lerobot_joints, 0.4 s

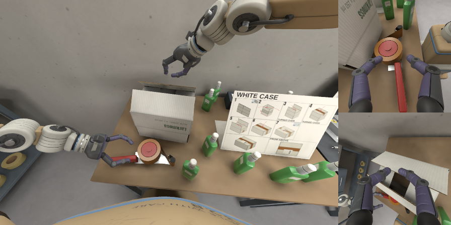R joints 127 5 -120 79 -31 20 -93, 529 33 325, 39 52 -76, 20 -86 -48, 16, tips 0 -17 146, 0 16 147. L joints 70 79 -100 130 -25 10 136, 275 189 109, 13 -79 -59, -99 -9 -9, 55, tips 0 36 146, 0 -36 147. Torso joints 557. Base. Head 4 48. Camera 96 8 565, 66 5 -75, 7 -100 0
{"right_j1.pos": 127.3, "right_j2.pos": 4.9, "right_j3.pos": -119.8, "right_j4.pos": 79.0, "right_j5.pos": -30.9, "right_j6.pos": 20.2, "right_j7.pos": -92.9, "right_grip.pos": 13, "right_thumb_x.pos": 0.0, "right_thumb_y.pos": -16.7, "right_thumb_z.pos": 146.2, "right_index_x.pos": 0.0, "right_index_y.pos": 16.0, "right_index_z.pos": 146.6, "left_j1.pos": 69.6, "left_j2.pos": 78.6, "left_j3.pos": -99.6, "left_j4.pos": 130.3, "left_j5.pos": -25.2, "left_j6.pos": 10.2, "left_j7.pos": 135.5, "left_grip.pos": 44, "left_thumb_x.pos": 0.0, "left_thumb_y.pos": 36.1, "left_thumb_z.pos": 146.2, "left_index_x.pos": 0.0, "left_index_y.pos": -35.9, "left_index_z.pos": 146.9, "t1.pos": 557.0, "forward.pos": 0.0, "left.pos": 0.0, "turn_left.pos": 0.0, "pan.pos": 4.0, "tilt.pos": 48.1}

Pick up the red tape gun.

{"right_j1.pos": 127.3, "right_j2.pos": 4.9, "right_j3.pos": -119.9, "right_j4.pos": 79.0, "right_j5.pos": -30.9, "right_j6.pos": 20.2, "right_j7.pos": -92.9, "right_grip.pos": 13, "right_thumb_x.pos": 0.0, "right_thumb_y.pos": -16.2, "right_thumb_z.pos": 146.2, "right_index_x.pos": 0.0, "right_index_y.pos": 16.5, "right_index_z.pos": 147.2, "left_j1.pos": 67.7, "left_j2.pos": 79.3, "left_j3.pos": -100.2, "left_j4.pos": 129.9, "left_j5.pos": -23.2, "left_j6.pos": 10.3, "left_j7.pos": 140.2, "left_grip.pos": 44, "left_thumb_x.pos": 0.0, "left_thumb_y.pos": 36.5, "left_thumb_z.pos": 146.1, "left_index_x.pos": 0.0, "left_index_y.pos": -36.0, "left_index_z.pos": 146.8, "t1.pos": 557.0, "forward.pos": 0.1, "left.pos": 0.2, "turn_left.pos": 0.0, "pan.pos": 4.1, "tilt.pos": 48.1}
